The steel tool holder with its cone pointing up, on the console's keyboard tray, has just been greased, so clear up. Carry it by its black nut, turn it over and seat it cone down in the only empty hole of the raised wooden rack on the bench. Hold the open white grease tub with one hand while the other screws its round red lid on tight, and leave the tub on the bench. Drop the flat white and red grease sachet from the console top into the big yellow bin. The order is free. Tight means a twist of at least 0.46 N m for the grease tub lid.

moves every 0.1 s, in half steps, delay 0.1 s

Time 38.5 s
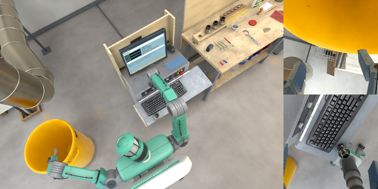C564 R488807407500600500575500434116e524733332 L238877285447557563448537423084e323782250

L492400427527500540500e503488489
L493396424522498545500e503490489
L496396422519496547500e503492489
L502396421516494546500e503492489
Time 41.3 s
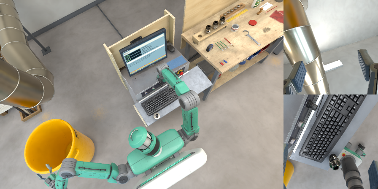C564 R506807417500600500576500435116e546733345 L260826251425483564434508425084e349772254

B498451503
R504498500 B498447504
B498444504
B498441504
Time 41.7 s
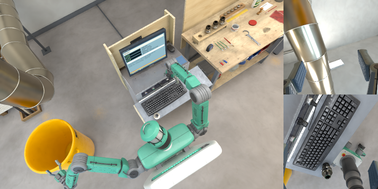C564 R525807428500600500577500436116e564733354 L281826259424483563435508424084e368772262

B497439504
B497437505
B497435505
B497432505
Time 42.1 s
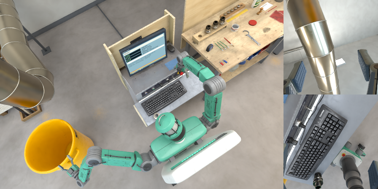C564 R544807439500600500578500437116e586733367 L301826267424483562436508424084e391772272

B497430505
B497429505
B497427505
B497426505
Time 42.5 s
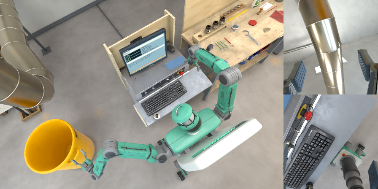C564 R571807454500600500579500438116e612733382 L331826279423483561437508423084e418773284

B497425505
B497424505
B497424506
B497424506
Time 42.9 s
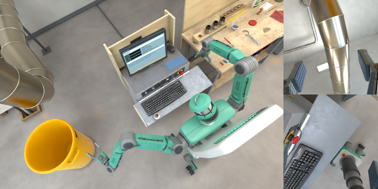C564 R597807470500600500580500439116e639733399 L360826291422483560438508422084e447773298

B497424506
B497424505
B497424505
B497424505
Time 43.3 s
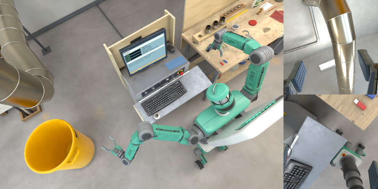C564 R623807487500600500581500441116e666733416 L389826303421483558440508421084e476773312

B497425506
B497427505
B497428505
B498430505
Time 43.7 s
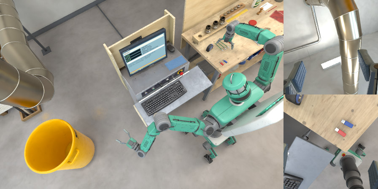C564 R649807504500600500581500442116e692733433 L418825317420483557441507420084e504773326

B498432505
B497433505
B497435505
B497438504
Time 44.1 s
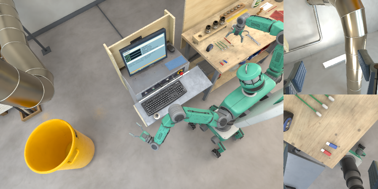C564 R669807518500600500582500443116e717733450 L441826328419483556442508419084e530773340

B498440504
B498443504
B498446504
B498449504
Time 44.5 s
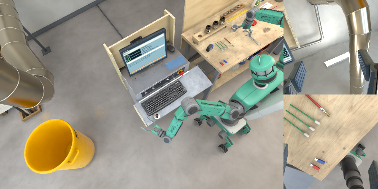C564 R692807534500600500583500444116e737733464 L467826340418483555443508418084e552773352

B498452503
B498456503
B498459503
B498463503
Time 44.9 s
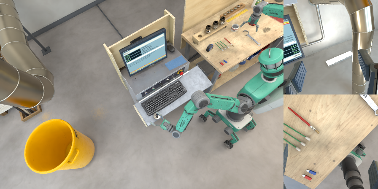C564 R708807545500600500584500445116e754733476 L484826350418483554444508417084e570773362

B498466502
B499470502
B499474502
B499479502
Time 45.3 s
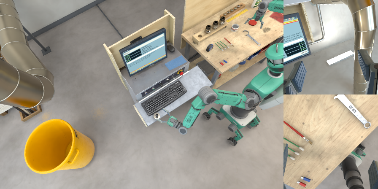C564 R720807554500600500584500446116e766733485 L497826356417483553445508417084e583773369

B499483501
B500487501
B500491501
B500495500
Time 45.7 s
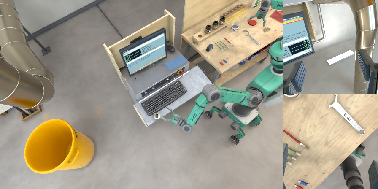C564 R726807558500600500584500446116e772733489 L504825360417483553445508417084e589773373

hold
hold
hold
hold
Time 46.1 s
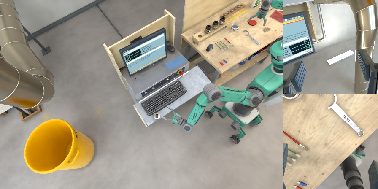C564 R726807559500600500584500446116e773733490 L505826360417483553445508417084e590773374

hold
hold
L504522499
L500552496
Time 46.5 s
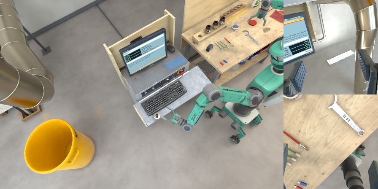C564 R726807559500600500584500446116e773733490 L505826360417483553445508417084e590773374

L499580492
L499594492
L499602492
L499602492
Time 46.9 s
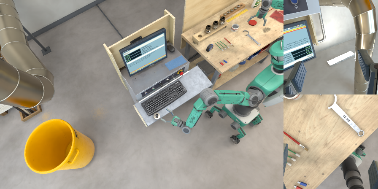C564 R726807559500600500584500446116e773733490 L504842359417483553445508417084e585784368

L499600492
L499600492e485588465
L501598491
L502592493
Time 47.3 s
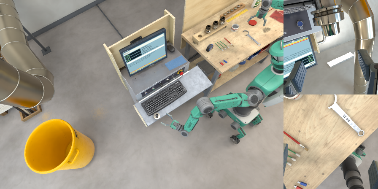C564 R726807559500600500584500446116e773733490 L503865358417482553445508417084e581802359

L502574493
L500550494
L501522497
hold
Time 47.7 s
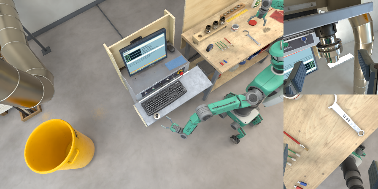C564 R726807559500600500584500446116e773733490 L502882356417482553445508417084e581817352

hold
hold
hold
hold
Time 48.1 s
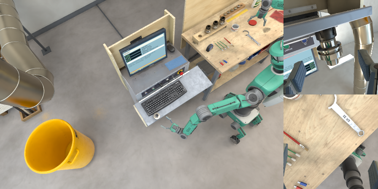C564 R726807559500600500584500446116e773733490 L503883356417483553445508417084e581817351

hold
L503494501
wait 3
L486504514498498501497
L468512529498498501494
R502498499 L457516539
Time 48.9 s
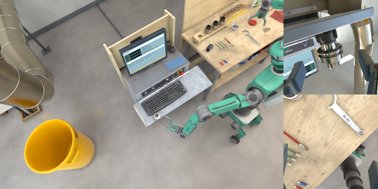C564 R726807559500600500584500446116e773733490 L501883357417483553445507416084e581818352

L456514537
L457506535
L462500529499500498496e496530529
L465494526e496526529
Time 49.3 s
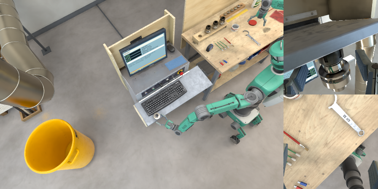C564 R726807559500600500584500446116e773733490 L490887366417483553446507416074e580826356

L470492522
L483492513
hold
hold
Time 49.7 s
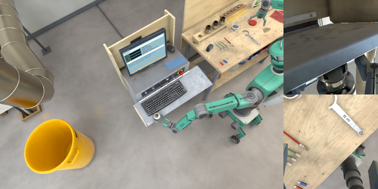C564 R726807559500600500584500446116e773733490 L484887370417484553445507416074e580829360

L504494500500498500460
L504496500500500500460
L504496500500500500460
L504494499
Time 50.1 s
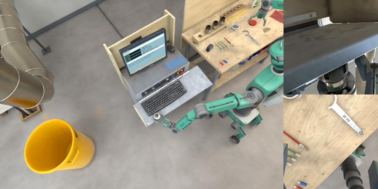C564 R726807559500600500584500446116e773733490 L485887370417484553446507416074e580829360

hold
L502494499501500502460
L503494501501500502460
L503494501500500500490
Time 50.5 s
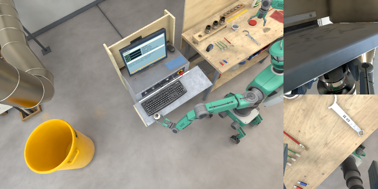C564 R726807559500600500584500446116e773733490 L485887370416483552446507416047e580829360

L503494501500500500490
L503494501500500500490
hold
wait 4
L505472496
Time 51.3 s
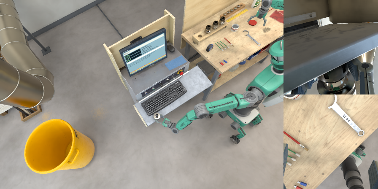C564 R726807559500600500584500446116e773733490 L485887370416484552446507416047e580829360

L506448493
L503424497501502502500
L500410504502502499500
L488398513502504495500e503426508
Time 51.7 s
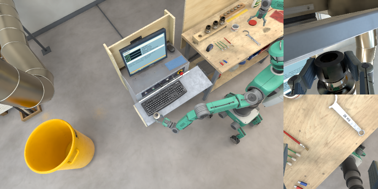C564 R726807558501600500584500446116e773733490 L484878369417485553445508417047e580820357

L479388525503506490500
L480384537506508487500
L488390547510508486500
L502406563515510482500
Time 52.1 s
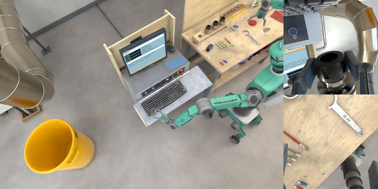C564 R726807559500600500584500446116e774733490 L480857374418491556443516419047e581802360

L516424577520512478500
L526442587523512475500
L533454588523512475500e512456532
L536458587523512476500e511464530
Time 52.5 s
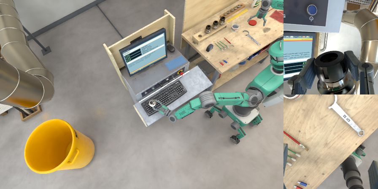C564 R726807559500600500584500446116e774733490 L483844391421497562442538428047e585786366

L536460585523512476500
L536460585524512474500
L536460585523512475500
L536462585523512475500
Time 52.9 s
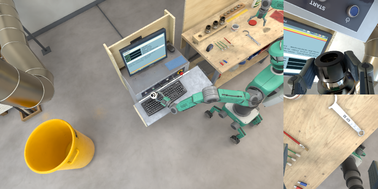C564 R726807559500600500584500446116e774733490 L490838409427501568447562442047e589776371

L537462584523512475500
L539462582523510475500
L538464580521510475500
L540464579521510475500
